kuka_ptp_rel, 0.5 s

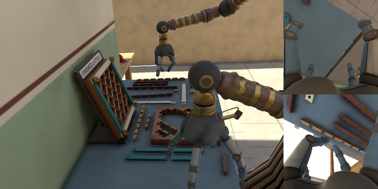R joints 69 61 -94 81 61 -82 31, 659 -514 84, -1 0 -100, 96 -27 0, 20, tips 0 -20 178, 146 0 158, 0 20 179, -146 0 157. L joints 96 35 -77 112 38 -115 -24, 479 561 170, 0 0 -100, -94 34 0, 195, tips 0 110 179, 110 0 179, 0 -110 179, -110 0 179. Torso joints 509. Base. Camera 527 1216 713, 16 -89 -42, -99 -14 -9

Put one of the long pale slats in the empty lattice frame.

R: PTP_REL {A1 -4.30, A2 -4.79, A3 8.32, A4 -6.32, A5 -4.96, A6 -2.69, A7 42.49}
R: GRIP(20.6)
L: PTP_REL {A1 0.01, A2 0.01, A3 0.03, A4 0.06, A5 0.03, A6 -0.05, A7 0.02}
